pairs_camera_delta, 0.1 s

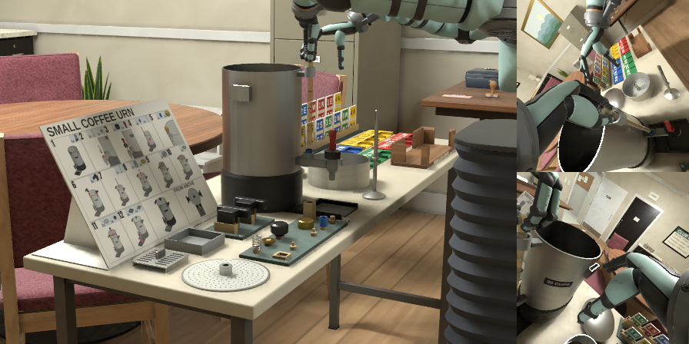R 157 -276 1993, -31 95 4, -93 -31 21, 81, tips 13 -10 103, 18 89 104, 3 90 105. L 118 -265 1847, 1 96 27, -2 27 -96, 4, tips 13 -30 105, 20 -48 106, 5 -46 105. Base. Camera 548, 0 -97 -24

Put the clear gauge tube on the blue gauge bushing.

R: thumb thumb_x=+0 thumb_y=+0 thumb_z=+0 index index_x=+0 index_y=+0 index_z=+0 | L: position x=+0 y=-1 z=+0 rotation rx=+0.0 ry=+0.1 rz=-0.3 grip=-4 thumb thumb_x=+1 thumb_y=-6 thumb_z=-2 index index_x=-1 index_y=+4 index_z=-1 middle middle_x=+0 middle_y=+2 middle_z=+0 | base forward=+0 left=+0 turn_left=+0.0
